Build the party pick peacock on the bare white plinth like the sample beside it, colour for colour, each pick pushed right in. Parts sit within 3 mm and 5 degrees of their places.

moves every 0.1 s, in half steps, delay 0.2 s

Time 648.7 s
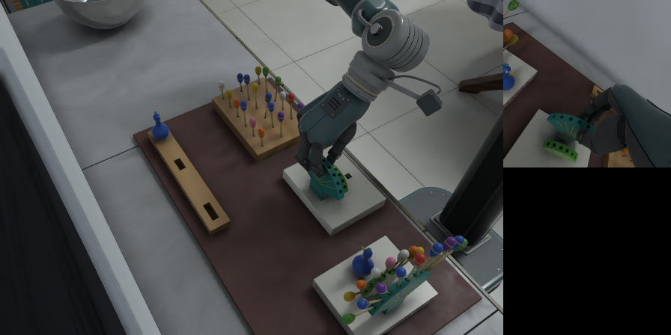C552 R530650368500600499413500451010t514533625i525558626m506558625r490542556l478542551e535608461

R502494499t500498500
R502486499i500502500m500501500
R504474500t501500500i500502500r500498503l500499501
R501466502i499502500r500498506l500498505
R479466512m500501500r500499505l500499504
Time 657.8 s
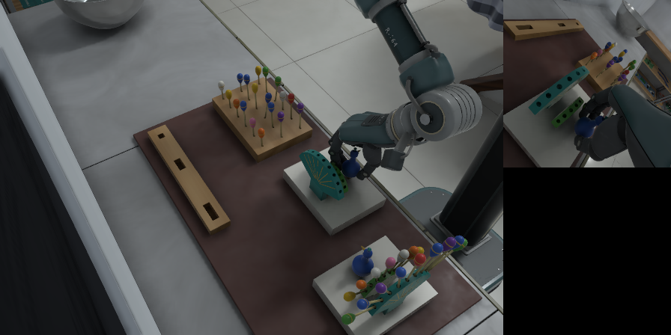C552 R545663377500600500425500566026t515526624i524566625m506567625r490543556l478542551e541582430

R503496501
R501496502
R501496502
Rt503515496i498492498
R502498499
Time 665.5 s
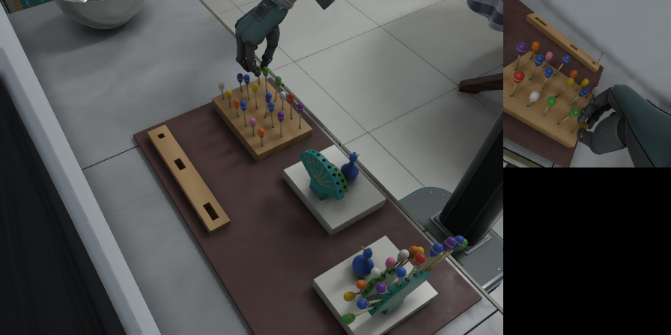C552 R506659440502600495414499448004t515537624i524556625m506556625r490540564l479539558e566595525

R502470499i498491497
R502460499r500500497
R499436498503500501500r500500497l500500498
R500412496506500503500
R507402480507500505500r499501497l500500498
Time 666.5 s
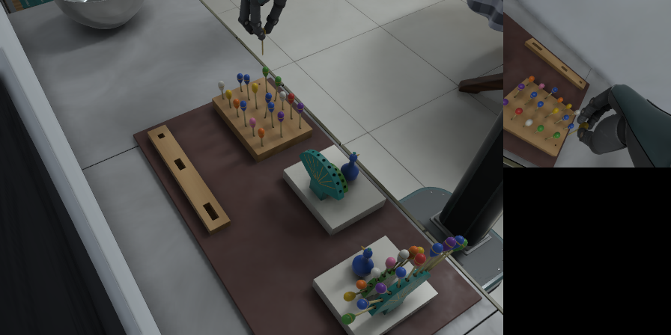C552 R508631433498600504415500447003t515538623i524556625m506556624r490541557l479540552e562589521

R539498427520496511500t501514495r500501499l500501499
R549506408523496512500
R554510398523494512500
R554510398523494512500e451446369
R556514401523494512500e461450359
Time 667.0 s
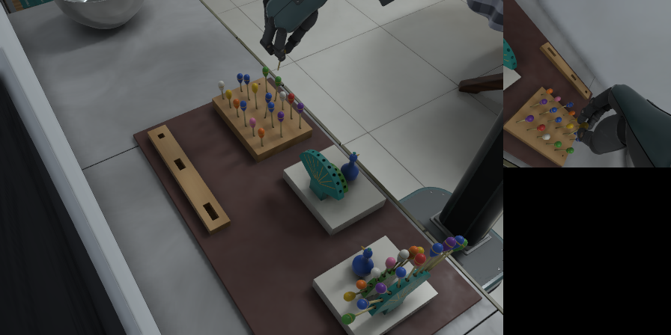C552 R517631415487597522417501444003t515538623i524556625m506556624r490542556l478542551e549577503

R555518402521496513500e472462350
R555524402521496513500e482476344
R555528402523494512500e497488341
R554530405524494514500
R555534406524494514500
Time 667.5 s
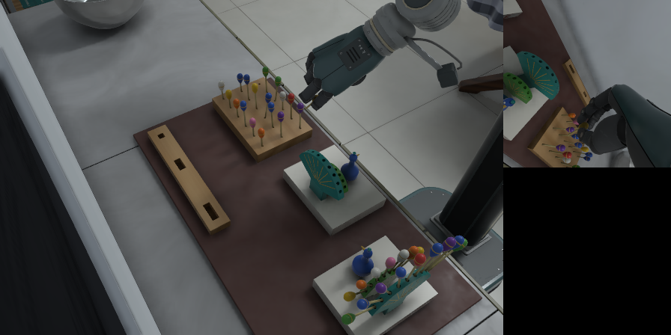C552 R531635389474587542419504441003t515538623i524556625m506556624r490542556l478542551e541565463

R555536406523494512500
R552534410523496512500e543524362
R543528427520496511500e547522385
R533524444519496510500e541524414
R527522455519496510500e532540431
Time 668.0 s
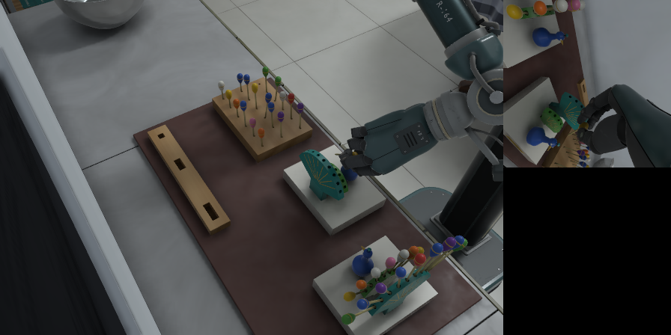C552 R543644365462572558422508439003t515538623i524556625m506556624r490542556l478542551e548568422

R525522458517496509500e526552441
R521530465510496506500e516558459
R516534475505498504500e507558473
R507522489e502536487
R503508498e499512498
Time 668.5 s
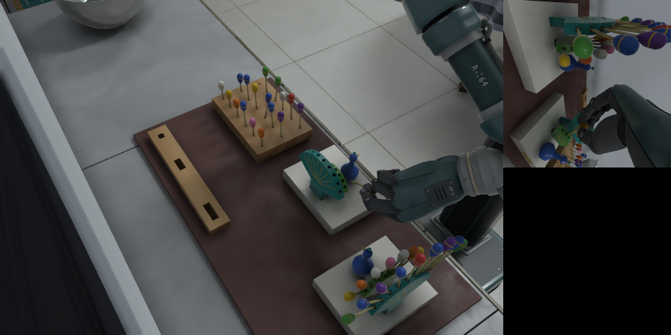C552 R549650354455560566423511437003t515538623i524556625m506556624r490542556l478542551e557579404

Rt500514495i498490496m500495498e498504501
hold
R500498500
R497496499497498499500
R495496499496496500500e490506510
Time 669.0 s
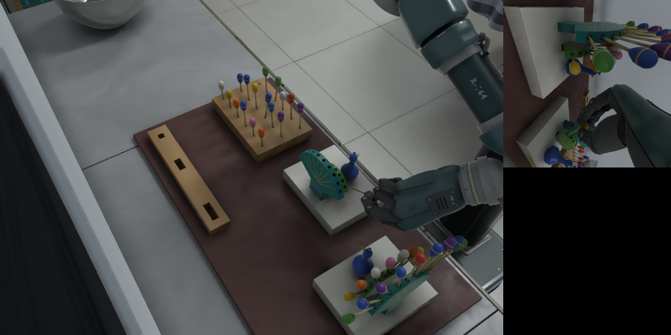C552 R550652353454559566423511437002t514538623i524555625m506556625r490542556l478542551e557584402

R494502506496496500500e482520517
R493508511e482524517
R496506509e488520511
R499502505e492518507
R500502504m500493497e492520507
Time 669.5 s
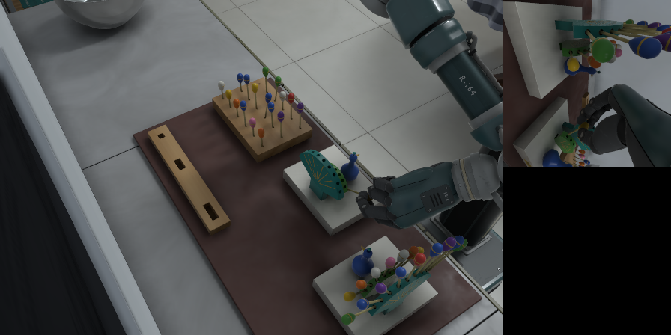C552 R548653354453561564424509435002t514538623i524555625m506556625r490542556l478542551e554587405

R500502504e494516506
R500502507e498500504
R498500508497500499500e497488506
R498498508
R498498508497500499500
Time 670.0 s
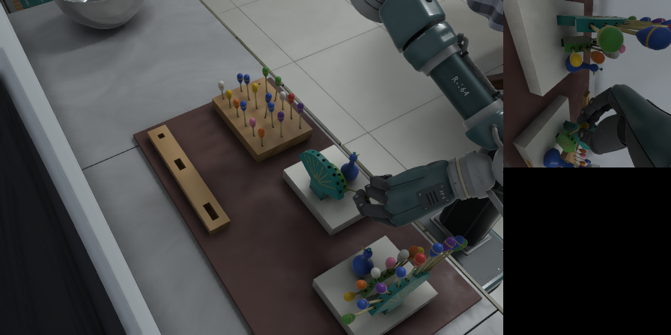C552 R547654355453561563424509435002t514538623i524555625m506556625r490542556l478542551e552590407

R498500508497500499500
R498500508496500498500
R498500508
R496500509
R498502508
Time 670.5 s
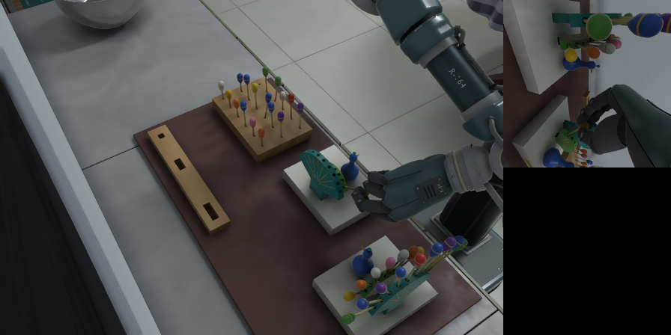C552 R547653356454564561425508435002t514538623i524555625m506556625r490542556l478542551e551588409

R499502505500502500500
Rt502513496
hold
R500504504
R502506503504500502500
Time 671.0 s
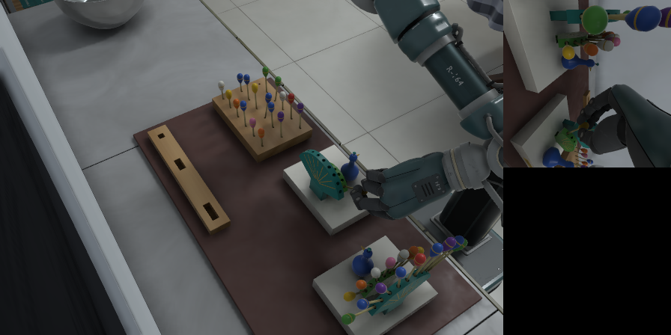C552 R546653357454564561424508435002t515538624i524555625m506556625r490542556l478542551e550588410

R504510502510500506500e506522487
R503512501514500508500e509528483
R503512501514500508500e511526482
R503510501511498507500e510522485
R502510503508500507500e505522493
